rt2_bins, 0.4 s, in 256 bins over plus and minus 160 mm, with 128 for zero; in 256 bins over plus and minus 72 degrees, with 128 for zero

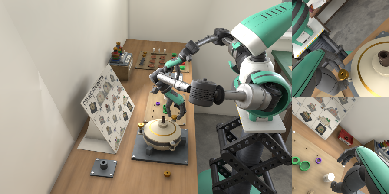R 443 -209 151, 0 1 -100, 100 1 0, 51, tips 15 14 124, 23 80 125, 6 80 125, -10 40 66, -22 39 60. L 410 94 104, 1 2 -100, 98 -21 0, 28, tips 15 -25 124, 25 -69 126, 7 -67 125, -10 -43 56, -22 -41 51. Base. Camera 455 1283 926, 7 -85 -52, -99 -10 3

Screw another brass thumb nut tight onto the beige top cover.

0 128 128 128 128 128 128 119 128 128 128 128 128 128 128 128 128 128 128 128 128 128 128 127 129 127 127 127 213 163 128 127 128 128 129 128 128 128 129 128 128 132 129 128 131 128 128 128
